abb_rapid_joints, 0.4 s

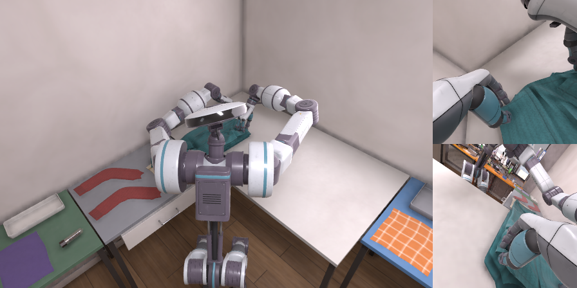R joints 122 32 -103 73 136 -86 -104, 743 -111 60, -7 6 -100, -74 67 9, 15, tips 22 41 154, 30 73 155, 6 80 155. L joints 101 25 -64 75 66 -68 1, 903 24 59, -6 6 -100, -74 67 8, 17, tips 21 -36 154, 30 -73 155, 6 -73 154. Torso joints 370. Base. Camera -788 -133 1292, 74 10 -66, 9 -99 -5
T_ROB_R: MoveAbsJ [121.7,32.2,-103.1,72.8,136.0,-86.0,-103.8], vmax, fine, tool0;
T_ROB_R: g_MoveTo 15.4;
T_ROB_R: Set_thumb [21.8,40.9,153.9];
T_ROB_R: Set_index [30.0,73.5,155.0];
T_ROB_R: Set_middle [6.0,79.8,154.8];
T_ROB_L: MoveAbsJ [100.7,24.7,-64.3,75.0,65.8,-68.0,1.4], vmax, fine, tool0;
T_ROB_L: g_MoveTo 16.5;
T_ROB_L: Set_thumb [20.8,-36.1,153.7];
T_ROB_L: Set_index [29.6,-73.0,154.9];
T_ROB_L: Set_middle [6.1,-73.1,154.1];
Set_torso [369.9];
Set_base [0.0,0.0,0.0];

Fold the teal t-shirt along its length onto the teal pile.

T_ROB_R: MoveAbsJ [121.5,32.0,-103.2,72.4,135.8,-86.1,-104.0], vmax, fine, tool0;
T_ROB_R: g_MoveTo 0.0;
T_ROB_R: Set_thumb [21.7,50.4,153.2];
T_ROB_R: Set_index [30.1,63.4,154.3];
T_ROB_R: Set_middle [6.0,79.8,154.1];
T_ROB_L: MoveAbsJ [100.6,24.6,-64.3,74.7,65.8,-67.7,1.2], vmax, fine, tool0;
T_ROB_L: g_MoveTo 0.0;
T_ROB_L: Set_thumb [21.8,-37.1,153.7];
T_ROB_L: Set_index [29.6,-63.0,154.1];
T_ROB_L: Set_middle [6.1,-64.8,154.0];
Set_base [0.1,0.0,0.0];
